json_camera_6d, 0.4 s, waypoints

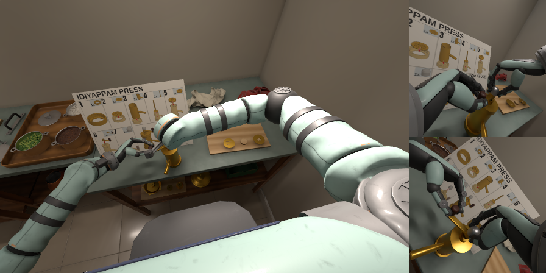R -141 20 587, 0 56 83, -48 -73 49, 9, tips 11 27 103, 24 50 105, 1 48 103. L -198 42 571, 93 12 35, 10 82 -56, 10, tips 12 -26 104, 20 -48 106, 5 -49 105. Base. Head -13 54. Camera 662, 1 -56 -83
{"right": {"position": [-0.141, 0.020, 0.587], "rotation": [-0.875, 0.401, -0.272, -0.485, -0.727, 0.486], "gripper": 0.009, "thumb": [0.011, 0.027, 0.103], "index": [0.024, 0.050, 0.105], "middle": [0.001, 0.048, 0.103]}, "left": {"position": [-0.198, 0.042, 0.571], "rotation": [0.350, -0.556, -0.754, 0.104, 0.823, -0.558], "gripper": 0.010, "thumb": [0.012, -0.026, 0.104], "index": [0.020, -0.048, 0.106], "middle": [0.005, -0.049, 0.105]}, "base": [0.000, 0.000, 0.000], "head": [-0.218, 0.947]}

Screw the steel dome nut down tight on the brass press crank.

{"right": {"position": [-0.142, 0.020, 0.586], "rotation": [-0.971, 0.197, -0.135, -0.239, -0.803, 0.546], "gripper": 0.000, "thumb": [0.018, 0.057, 0.088], "index": [0.016, 0.030, 0.096], "middle": [0.005, 0.037, 0.098]}, "left": {"position": [-0.198, 0.042, 0.571], "rotation": [0.350, -0.556, -0.754, 0.103, 0.823, -0.559], "gripper": 0.000, "thumb": [0.014, -0.043, 0.099], "index": [0.018, -0.040, 0.103], "middle": [0.005, -0.040, 0.101]}, "base": [0.000, 0.000, 0.000], "head": [-0.219, 0.947]}
